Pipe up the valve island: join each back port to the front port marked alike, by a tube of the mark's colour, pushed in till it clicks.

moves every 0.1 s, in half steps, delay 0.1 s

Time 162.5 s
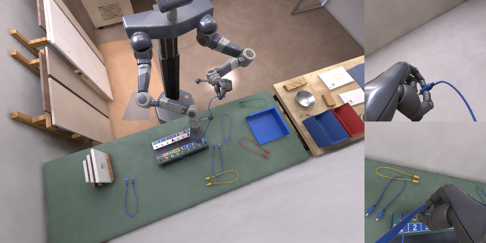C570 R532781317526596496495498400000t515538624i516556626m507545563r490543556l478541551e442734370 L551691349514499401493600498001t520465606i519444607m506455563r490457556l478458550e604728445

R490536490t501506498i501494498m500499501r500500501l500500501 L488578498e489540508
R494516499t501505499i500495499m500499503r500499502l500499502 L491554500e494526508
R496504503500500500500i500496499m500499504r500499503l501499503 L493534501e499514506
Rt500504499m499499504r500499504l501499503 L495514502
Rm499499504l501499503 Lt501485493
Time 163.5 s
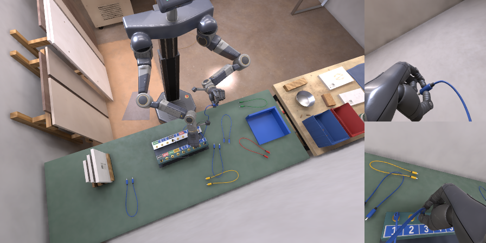C570 R530788315525597496495497400000t514538625i516556626m506543571r490540562l479540557e442735371 L549708348514500401493600499001t519465606i519444607m506455563r490457556l478458550e602734445

R497500501 L497500501
Rm500500501
Rt501503499
Rr500500501
Rl500500501
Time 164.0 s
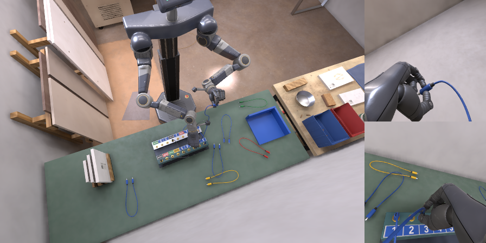C570 R530788315525597496495497400000t515538625i516557626m506543572r490541563l479540557e442735371 L549708348514500401493600499001t519465606i519444607m506455563r490457556l478458550e602734445

hold
R501500503501500498500t500504499
R512500502501500494500
R514502503500500491500
R508508502
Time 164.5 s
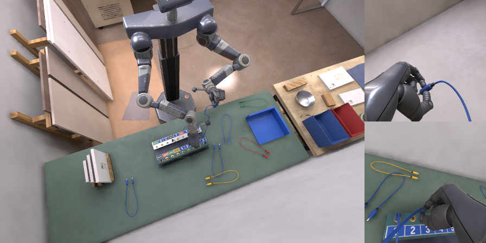C570 R532788315527596496495497400000t514538625i516557626m506543572r490541564l478540558e443736371 L549708348514500401493600499001t519465606i519444607m506455563r490457556l478458550e602734445

R502512501
R501510503
R504506500
R512502499
R517498498
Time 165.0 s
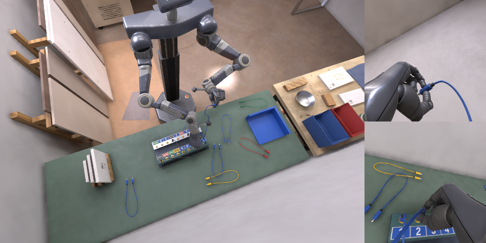C570 R534791314529596496495497400000t514538625i516557626m506543572r490541564l478540558e446737371 L549708348514500401493600499001t519465606i519444607m506455563r490457556l478458550e602734445

R517496498
R507492499
R495486502
R480484503
R469492504
